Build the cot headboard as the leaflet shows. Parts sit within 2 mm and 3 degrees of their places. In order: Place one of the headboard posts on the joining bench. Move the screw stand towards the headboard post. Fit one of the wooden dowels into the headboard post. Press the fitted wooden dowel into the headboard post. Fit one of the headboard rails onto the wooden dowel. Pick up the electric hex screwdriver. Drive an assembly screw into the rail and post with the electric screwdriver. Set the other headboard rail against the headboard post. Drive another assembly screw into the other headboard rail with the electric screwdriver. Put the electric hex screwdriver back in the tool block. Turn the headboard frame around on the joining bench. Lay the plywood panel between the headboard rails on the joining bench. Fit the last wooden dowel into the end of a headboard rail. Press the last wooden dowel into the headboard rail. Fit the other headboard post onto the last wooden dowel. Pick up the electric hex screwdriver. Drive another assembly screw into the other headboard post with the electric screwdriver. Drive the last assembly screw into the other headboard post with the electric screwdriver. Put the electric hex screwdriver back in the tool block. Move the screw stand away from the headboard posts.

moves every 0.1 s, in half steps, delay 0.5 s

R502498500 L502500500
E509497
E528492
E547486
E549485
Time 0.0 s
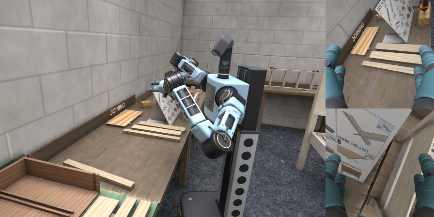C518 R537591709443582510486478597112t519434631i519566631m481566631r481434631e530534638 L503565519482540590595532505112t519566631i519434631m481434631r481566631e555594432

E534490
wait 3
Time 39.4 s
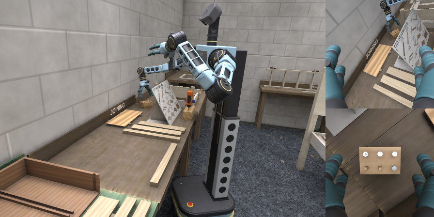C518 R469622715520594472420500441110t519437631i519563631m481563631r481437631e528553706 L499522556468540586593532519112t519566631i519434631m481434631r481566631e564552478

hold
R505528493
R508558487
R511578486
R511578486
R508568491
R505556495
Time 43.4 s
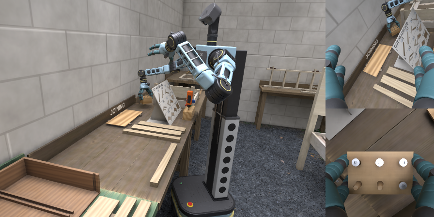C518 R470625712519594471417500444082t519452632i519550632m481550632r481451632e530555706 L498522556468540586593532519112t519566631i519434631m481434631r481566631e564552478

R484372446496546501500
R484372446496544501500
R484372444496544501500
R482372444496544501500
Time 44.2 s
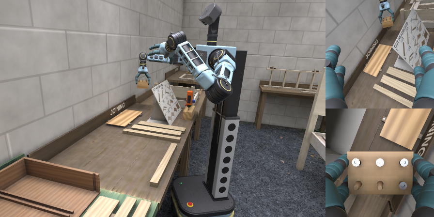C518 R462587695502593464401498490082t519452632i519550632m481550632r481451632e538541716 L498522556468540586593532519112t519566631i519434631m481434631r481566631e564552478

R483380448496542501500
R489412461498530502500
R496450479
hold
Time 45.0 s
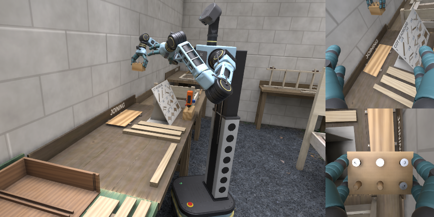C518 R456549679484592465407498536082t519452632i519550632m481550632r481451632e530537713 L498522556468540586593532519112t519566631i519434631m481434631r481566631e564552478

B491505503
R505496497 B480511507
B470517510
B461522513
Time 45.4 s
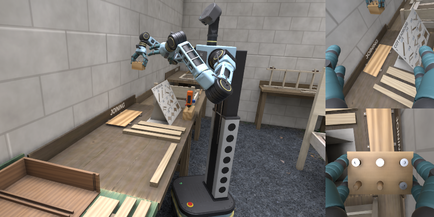C518 R456548679483592465407498537082t519452632i519550632m481550632r481451632e529537712 L499522556468540586593532519112t519566631i519434631m481434631r481566631e564552478

B454525515
B448528518
B445530519
B444531519
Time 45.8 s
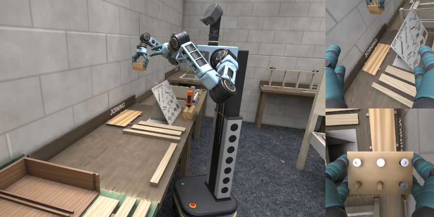C518 R459549675485592464407498536082t519452632i519550632m481550632r481451632e533537711 L504523553467540586593532521112t519566631i519434631m481434631r481566631e570552476

B444530519
B446529518
B451527517
B457524515
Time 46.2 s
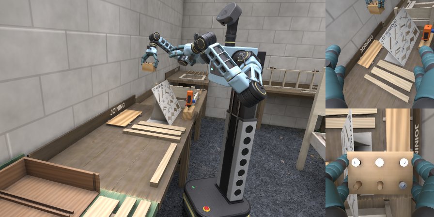C518 R480548661486592464405497531082t519452632i519550632m481550632r481451632e549537701 L531522541463540584591532525112t519566631i519434631m481434631r481566631e597552468

B464519512
B473515509
B484509506
B494504502
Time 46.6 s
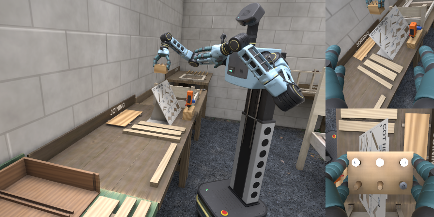C518 R506548644488592463403497525082t519452632i519550632m481550632r481451632e574537687 L564522528457540581589532531112t519566631i519434631m481434631r481566631e638552459

hold
hold
hold
hold
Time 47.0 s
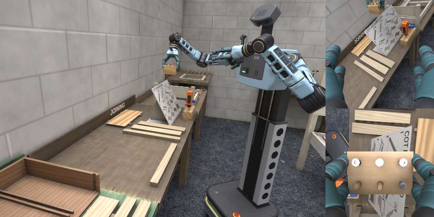C518 R518548638489592463403497522082t519452632i519550632m481550632r481451632e583537683 L579522523455540580588532534112t519566631i519434631m481434631r481566631e654552457

hold
hold
hold
hold
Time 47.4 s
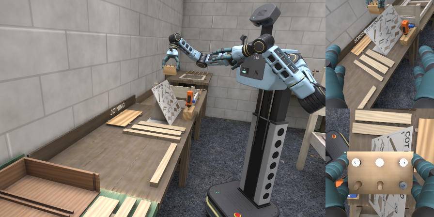C518 R517549637490592463402498522082t519452632i519550632m481550632r481451632e585537682 L578523523455540580589532534112t519566631i519434631m481434631r481566631e656552456

hold
hold
R506496500
hold
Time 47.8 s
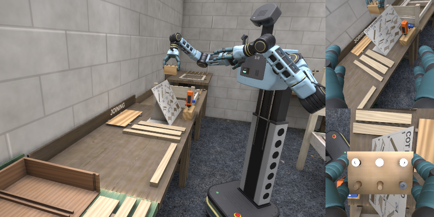C518 R518548637489592463402497522082t519452632i519550632m481550632r481451632e585537682 L580522523455540580588532534112t519566631i519434631m481434631r481566631e656552456

hold
R516534508503516497500e537474532
R530570517504532495500e575436558
R544598520505544493500e601374569
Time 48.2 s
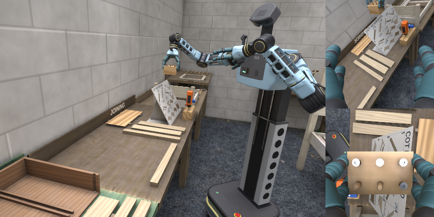C518 R518548638489592463402498522082t519452632i519550632m481550632r481451632e585537682 L579522523455540580589532534112t519566631i519434631m481434631r481566631e656552456

R550608515505546493500e592348547
R554616502505548493500e565358519
R555624488502548494500e541402504
R556626469501546498500
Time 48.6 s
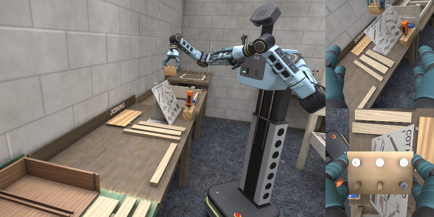C518 R518551638488592464403498526082t519452632i519550632m481550632r481451632e586536684 L579522523455540580589532534112t519566631i519434631m481434631r481566631e656552456

R555624452497542501500
R555622439496540505500
R556620433494538506500
R554620432494538506500
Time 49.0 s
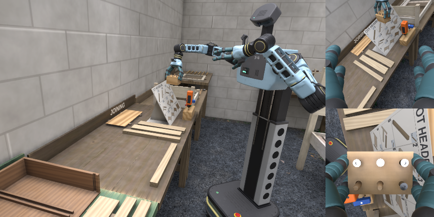C518 R525569640483594470413500550082t519452632i519550632m481550632r481451632e601516693 L580522523455540580588532534112t519566631i519434631m481434631r481566631e656552456

R551620433494540506500
R549620439493544508500
R548620443495546509500
R547622445495548509500
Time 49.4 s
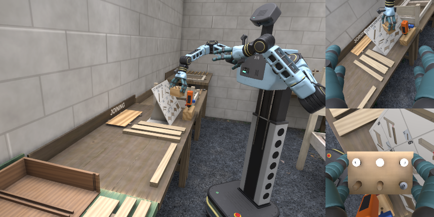C518 R533590633476594475428500569082t519452632i519550632m481550632r481451632e602511692 L579522523455540580589532534112t519566631i519434631m481434631r481566631e656552456

R544616448495546509500
R533582461495534507500
R521544478
hold
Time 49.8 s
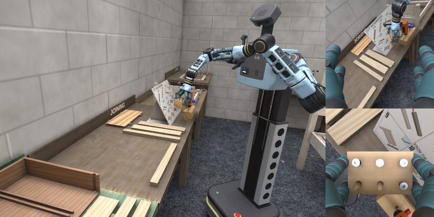C518 R540610623468592479445500583082t519452632i519550632m481550632r481451632e598525692 L579522523455540580589532534112t519566631i519434631m481434631r481566631e656552456

hold
R503500499500502500500
hold
hold
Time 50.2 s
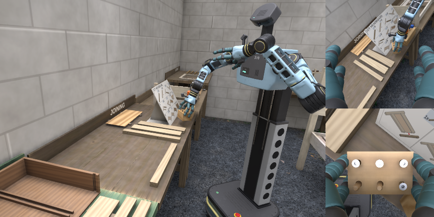C518 R546627616460590485465500594082t519452632i519550632m481550632r481451632e600548688 L579522523455540580589532534112t519566631i519434631m481434631r481566631e656552456

hold
R502514501
R502532501501500498500
R504544501499500496500
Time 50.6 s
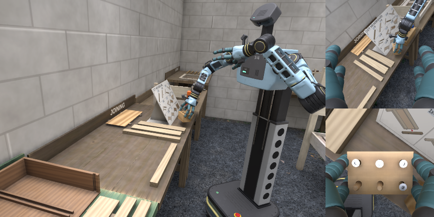C518 R546629615459590486467500594082t519452632i519550632m481550632r481451632e600551687 L579522523455540580589532534112t519566631i519434631m481434631r481566631e656552456

R502544501
R504538501
R504528501
R504516499
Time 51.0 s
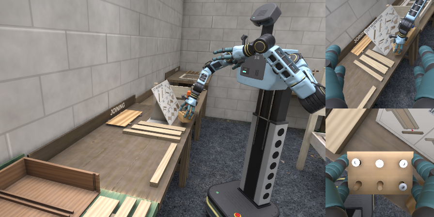C518 R546630615459590486467500595082t519452632i519550632m481550632r481451632e600551687 L579522523455540580589532534112t519566631i519434631m481434631r481566631e656552456

hold
hold
hold
hold
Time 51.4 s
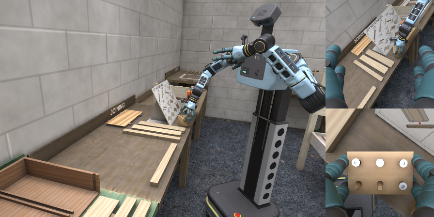C518 R546637616461591486467501595082t519452632i519550632m481550632r481451632e601556685 L579522523455540580589532534112t519566631i519434631m481434631r481566631e656552456

hold
R500500500500500500500
hold
hold
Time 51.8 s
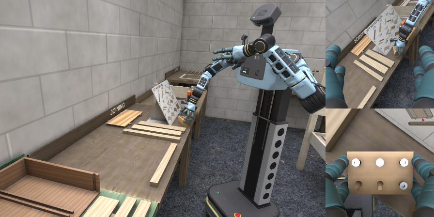C518 R546639615461591486467501595082t519452632i519550632m481550632r481451632e602557684 L579522523455540580589532534112t519566631i519434631m481434631r481566631e656552456

hold
Rt500537495i500443485m500442485r500555486
Rt500513500i500479500m500479500r500520500
Rt500499500i500501500m500501500r500499500
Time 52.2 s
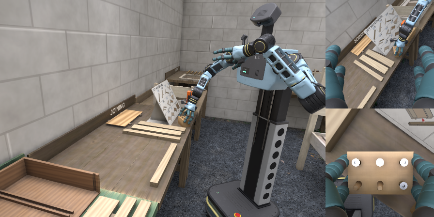C518 R546639615461591486467501595082t519452632i519550632m481550632r481451632e602557684 L579522523455540580589532534112t519566631i519434631m481434631r481566631e656552456

R502500501t500497500i500503500m500503500r500497500
Rt500495500i500505500m500505500r500495500
Rt500490500i500508500m500508500r500491500
Ri500508500m500508500r500491500
Rt500495500i500504500m500504500r500495500
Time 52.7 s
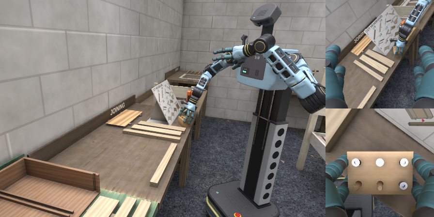C518 R546639615461591486467501595088t519449631i519553632m481553632r481448632e602558684 L579522523455540580589532534112t519566631i519434631m481434631r481566631e656552456

Rr500499499
hold
R502494501r500500499
R506470502
R509442503
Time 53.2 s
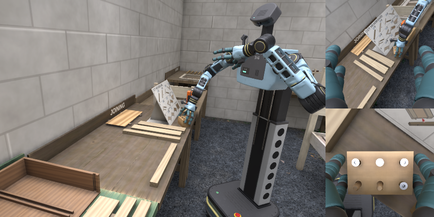C518 R546639615461591486467501595104t519440631i519560632m481560632r481440632e602558684 L579522523455540580589532534112t519566631i519434631m481434631r481566631e656552456

R511422504
R513418505
R509438503
R508464503
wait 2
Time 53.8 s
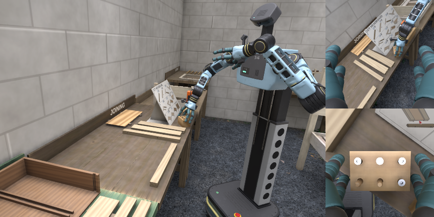C518 R547633616461591486468501595104t519440631i519560632m481560632r481440631e601553686 L579522523455540580589532534112t519566631i519434631m481434631r481566631e656552456

hold
hold
R464480487t500511499i500489499m500489499r500512500
R428460475
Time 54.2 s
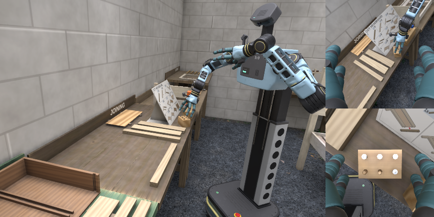C518 R548624616461591486467501595104t519440631i519560632m481560632r481440631e600547688 L579522523455540580589532534112t519566631i519434631m481434631r481566631e656552456

R399446462t500511499i500490499m500490499r500512500
R395442461t500512500i500489500m500489500r500511500
R424456469t500513500i500488500m500488500r500512500
R459472483t500513500i500488500m500488500r500512500
Rt500512500i500488500m500488500r500512500
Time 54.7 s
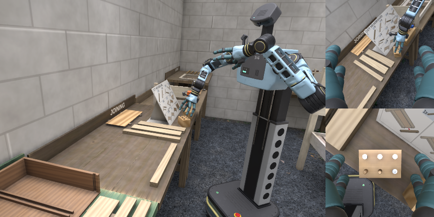C518 R547623616461591486467501595100t519442632i519558632m481558632r481442631e600547688 L579522523455540580588532534112t519566631i519434631m481434631r481566631e656552456

Rt500512500i500488500m500488500r500512500
R502498501t500512500i500488500m500488500r500512500
Rt500512500i500488500m500488500r500512500
Rt500510500i500488500m500488500r500512500 B501501499
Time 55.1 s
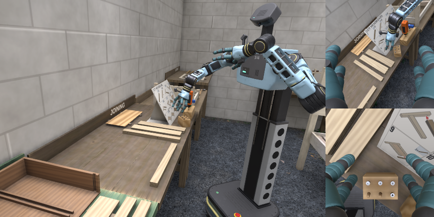C518 R531615610462591486467501595070t519458631i519544631m481544631r481456631e594556681 L579522523455540580589532534112t519566631i519434631m481434631r481566631e656552456

Rt500505500i500489500m500489500r500506500 B503505496
Rt500503500i500495500m500495500r500506500 B508512492
Rt500502500i500496499m500496499r500505499 B513520487
Rt500513496i500483493m500483493r500520493 B518527483
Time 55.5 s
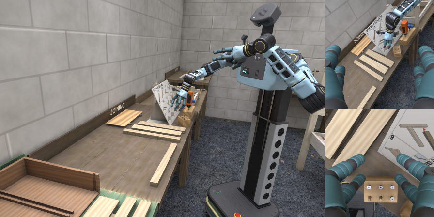C518 R529614609461591486467501595039t519475631i519529631m481529631r481471631e593556680 L580522523455540580588532534112t519566631i519434631m481434631r481566631e656552456

Rt500504499i500493498m500493498r500506498 B522533478
Rt500498501i500501501m500501501r500498501 B526538474
B529543471
B532547468
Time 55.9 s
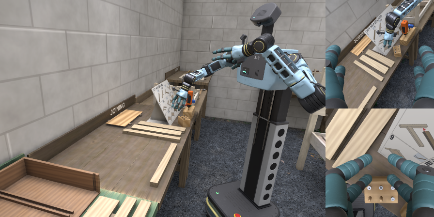C518 R529614608461591486469501595021t519482631i519519631m481519631r481480631e594557676 L578522522456540581589532532112t519566631i519434631m481434631r481566631e652552451

B535551465
B538554463
B539556462
B539556462
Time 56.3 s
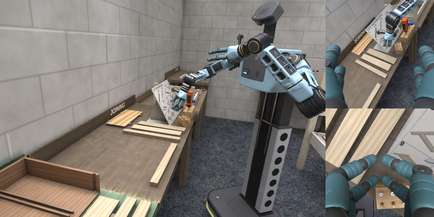C518 R527614600460591489475501597007t519488630i519511629m481511629r481489629e596557666 L570522510461540583591532527112t519566631i519434631m481434631r481566631e641552438

B539556462
B539556462
B537554463
B535551465
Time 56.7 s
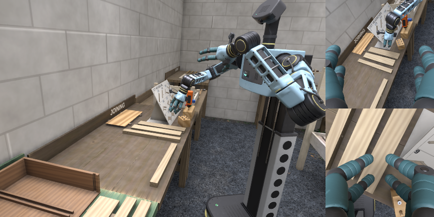C518 R521614587459591494487501599017t519483631i519516631m481516631r481483631e598556641 L554522493472540587593532516112t519566631i519434631m481434631r481566631e612552409

B533548468
B530544470
B527539473
B523533477
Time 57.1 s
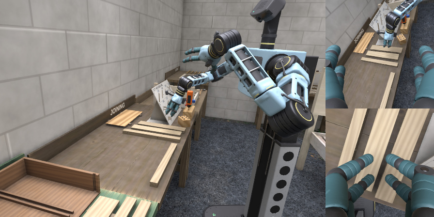C518 R515614576459591498497501600017t519483631i519516631m481516631r481483631e598556625 L538522479481540590595532506112t519566631i519434631m481434631r481566631e591552393

B518527482
B513521487
B509514491
B504506495
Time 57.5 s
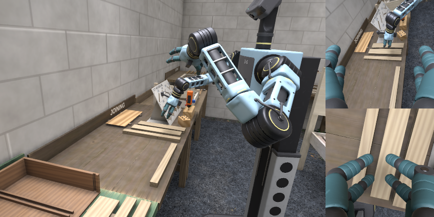C518 R508614565459591503508500600017t519483631i519516631m481516631r481483631e595556603 L519522466491540591595532495112t519566631i519434631m481434631r481566631e560552373

hold
hold
hold
hold
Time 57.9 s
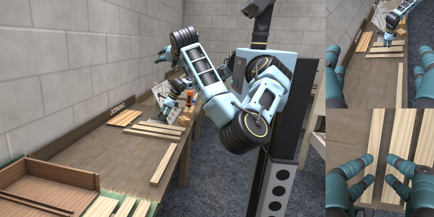C518 R504614561459591505513500599017t519483631i519516631m481516631r481483631e593556596 L510522461496540592594532491112t519566631i519434631m481434631r481566631e549552367

hold
hold
hold
hold
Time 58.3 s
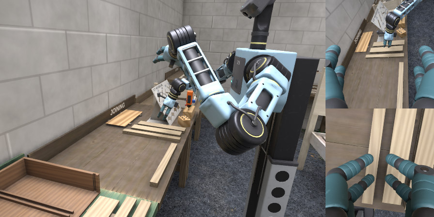C518 R504614561459591505514501599017t519483631i519516631m481516631r481483631e593556595 L510522461496540592594532490112t519566631i519434631m481434631r481566631e547552367

hold
hold
hold
R465482476483494508500
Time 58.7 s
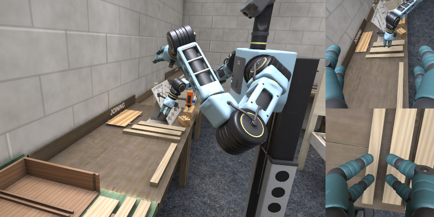C518 R504614560459591505514501599017t519483631i519516631m481516631r481483631e593556595 L509522461496540592594532490112t519566631i519434631m481434631r481566631e547552367

R429468453466488517500
R401454436451484525500
R390450430445484527500
R384444432442484532500
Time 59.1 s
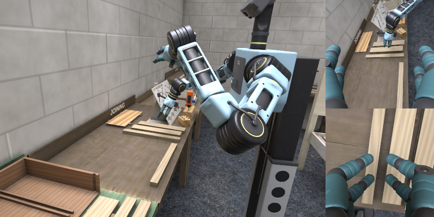C518 R504614561459591505514501599017t519483631i519516631m481516631r481483631e593556595 L509522461496540592594532490112t519566631i519434631m481434631r481566631e547552367

R386442444440486538500
R405442484446498547500
R436448533457512554500
R482464581475526552500
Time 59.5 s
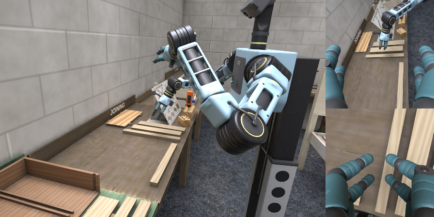C518 R490608552451585482505523597017t519483631i519516631m481517631r481483631e588561591 L509522461496540592594532490112t519566631i519434631m481434631r481566631e547552367

R527482611492536545500
R566498616505540538500
R591510607514538532500
R607520591521536525500
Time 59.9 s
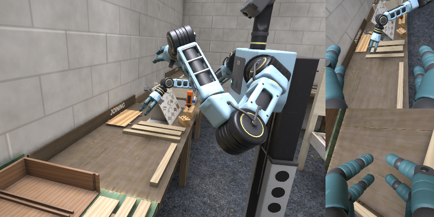C518 R475600545438567459494549587017t519483631i519517631m481517631r481483631e583565587 L509522461496540592594532490112t519566631i519434631m481434631r481566631e547552367

R615528580527534521500
R622534573530536516500
R627538574532536514500
R631538574534538512500
